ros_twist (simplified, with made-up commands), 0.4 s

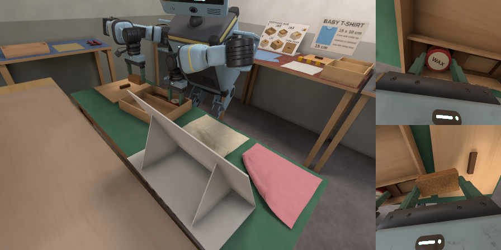R 411 -190 889, 1 0 -100, -1 -100 0, 92. L 381 62 816, 0 0 -100, 0 -100 0, 58. Base. Camera 1051 608 1286, -67 -46 -58, -59 80 5

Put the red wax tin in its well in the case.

right_twist: {linear: {x: 0.000, y: 0.000, z: 0.000}, angular: {x: 0.00, y: 0.00, z: 0.00}}
right_gripper: {position: 0.088}
left_twist: {linear: {x: -0.001, y: 0.001, z: -0.003}, angular: {x: 0.00, y: 0.00, z: 0.00}}
left_gripper: {position: 0.071}
cmd_vel: {linear: {x: 0.000, y: 0.000}, angular: {z: 0.000}}
